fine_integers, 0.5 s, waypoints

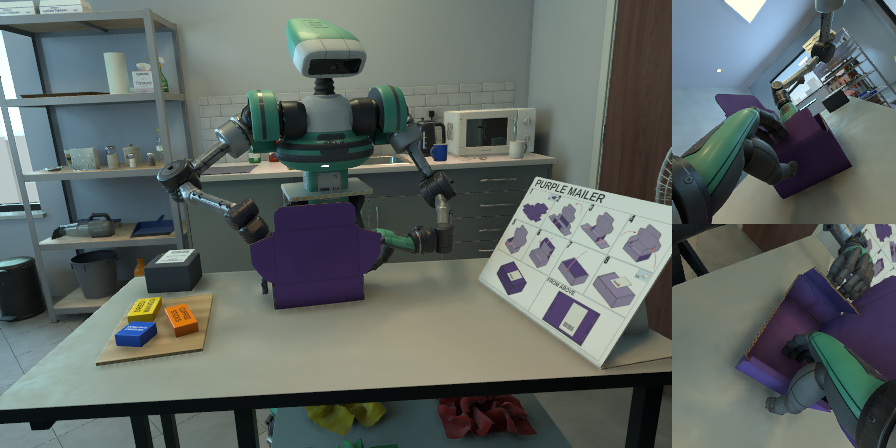R 406 -223 22, -1 -11 -99, 10 99 -11, 73, tips 15 2 124, 21 91 125, 4 91 125, -13 92 122, -28 93 108. L 429 -25 77, -7 -76 -64, 6 64 -77, 44, tips 15 -19 124, 21 -76 125, 5 -80 125, -13 -76 121, -28 -78 109. Base. Camera 1439 -339 456, -94 24 -25, 26 97 -5
40550,-22279,2194,-1573,-31287,1760,7337,1457,219,12389,2150,9058,12485,408,9053,12501,-1255,9179,12161,-2758,9322,10777,42872,-2512,7725,-1370,-28085,13107,4358,1473,-1919,12437,2083,-7604,12490,460,-7950,12510,-1252,-7550,12124,-2798,-7758,10929,0,0,0

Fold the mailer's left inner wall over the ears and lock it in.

40427,-22466,1213,-1565,-31125,2162,7908,1464,218,12390,2122,9110,12513,205,10154,12601,-1251,9199,12160,-2759,9285,10800,42849,-4325,7032,-1351,-29689,9268,5589,1464,-1224,12436,2087,-8087,12594,391,-8591,12578,-1254,-8087,12124,-2703,-8332,10933,7,-25,-4
